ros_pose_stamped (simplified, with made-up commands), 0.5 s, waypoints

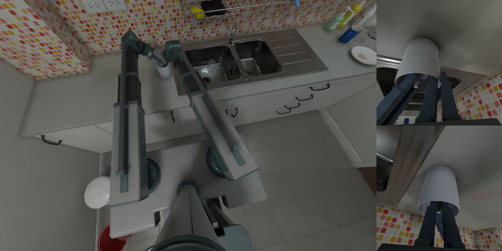R 726 6 953, 49 27 -83, -50 87 -1, 10. L 771 27 954, 24 -51 -83, 90 43 0, 6. Camera 18 -12 1587, 36 -8 -93, -21 -98 0
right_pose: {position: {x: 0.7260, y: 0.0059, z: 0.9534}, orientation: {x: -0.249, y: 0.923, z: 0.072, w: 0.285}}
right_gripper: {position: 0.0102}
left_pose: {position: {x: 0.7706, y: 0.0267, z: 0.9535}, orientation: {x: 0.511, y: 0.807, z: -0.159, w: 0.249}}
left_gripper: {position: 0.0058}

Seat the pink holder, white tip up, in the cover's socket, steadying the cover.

right_pose: {position: {x: 0.7279, y: 0.0060, z: 0.9503}, orientation: {x: -0.250, y: 0.925, z: 0.069, w: 0.277}}
right_gripper: {position: 0.0000}
left_pose: {position: {x: 0.7706, y: 0.0265, z: 0.9532}, orientation: {x: 0.512, y: 0.807, z: -0.159, w: 0.250}}
left_gripper: {position: 0.0060}
